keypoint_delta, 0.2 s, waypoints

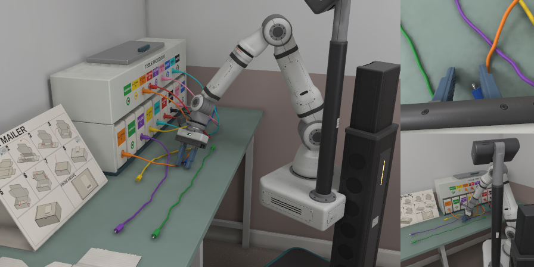R -60 696 1537, -31 86 -41, -80 0 60, 34. Base. Camera 713, 0 35 94, 100 0 0

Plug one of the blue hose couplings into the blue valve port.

R502500513
